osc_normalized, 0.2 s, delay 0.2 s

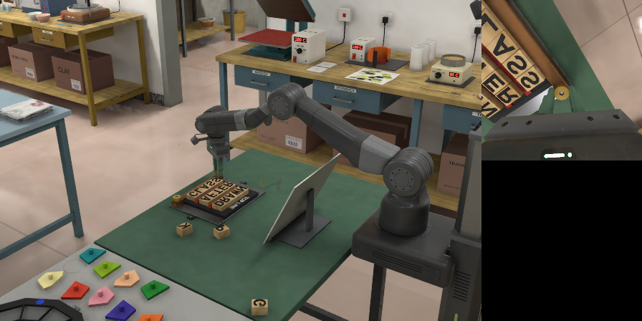R 808 -32 41, 0 0 -100, 87 -50 0, 27. Base. Camera -431 1476 1024, 54 -72 -43, -81 -59 -2

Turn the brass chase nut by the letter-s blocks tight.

[0.000, 0.000, 0.000, -0.001, 0.000, -0.494, 0.71, 0.000, 0.000, 0.000]
